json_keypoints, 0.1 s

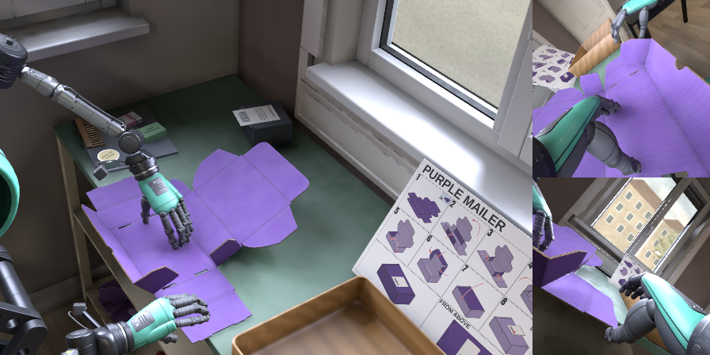R 378 -237 42, 71 -2 -70, 70 0 71, 70, tips 15 4 125, 21 89 125, 4 90 125, -12 90 122, -28 92 108. L 467 50 15, 1 -3 -100, -20 98 -3, 96, tips 16 10 123, 21 -106 124, 4 -106 125, -13 -107 122, -28 -104 102. Base. Camera -32 -1057 1141, 45 64 -62, 83 -55 5
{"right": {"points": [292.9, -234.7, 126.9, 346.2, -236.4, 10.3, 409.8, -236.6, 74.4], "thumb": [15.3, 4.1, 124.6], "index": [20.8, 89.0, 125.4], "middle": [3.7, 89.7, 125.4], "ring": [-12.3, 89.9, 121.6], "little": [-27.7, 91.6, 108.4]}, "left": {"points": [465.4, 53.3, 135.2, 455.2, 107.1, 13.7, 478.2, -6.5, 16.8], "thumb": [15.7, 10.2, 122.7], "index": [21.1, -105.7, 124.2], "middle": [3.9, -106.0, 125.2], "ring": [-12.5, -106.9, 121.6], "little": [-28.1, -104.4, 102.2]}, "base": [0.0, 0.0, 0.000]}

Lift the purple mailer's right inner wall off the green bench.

{"right": {"points": [314.4, -239.6, 98.6, 367.8, -241.2, -18.0, 431.4, -241.6, 46.2], "thumb": [15.2, 3.8, 124.7], "index": [20.7, 89.8, 125.5], "middle": [3.6, 89.8, 125.3], "ring": [-12.4, 90.2, 121.8], "little": [-27.6, 91.3, 108.8]}, "left": {"points": [463.7, 54.1, 122.9, 452.4, 105.6, 2.7, 473.3, 1.3, 3.1], "thumb": [16.9, 7.2, 123.2], "middle": [4.8, -102.7, 127.0]}, "base": [0.0, -0.1, 0.000]}
